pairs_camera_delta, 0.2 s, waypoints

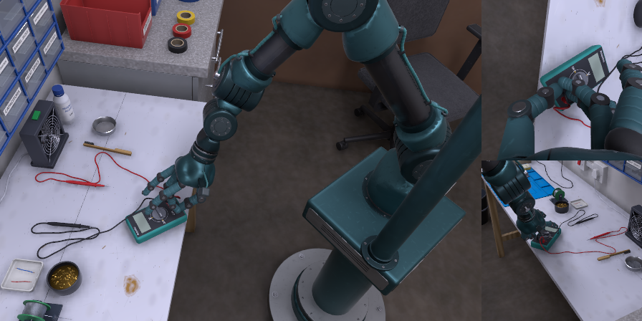R -149 108 981, -42 80 44, -87 -22 -43, 0, tips 0 -8 143, 35 78 145, 12 3 144, -12 13 147, -35 78 145. Camera 1654, 9 -63 -77

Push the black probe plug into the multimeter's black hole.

position x=+2 y=-9 z=-16 rotation rx=-0.9 ry=+0.2 rz=+0.0 grip=+10 thumb thumb_x=+0 thumb_y=-6 thumb_z=+1 index index_x=+0 index_y=+13 index_z=-7 middle middle_x=+0 middle_y=+10 middle_z=+2 ring ring_x=+0 ring_y=+4 ring_z=-1 little little_x=+0 little_y=+13 little_z=-7
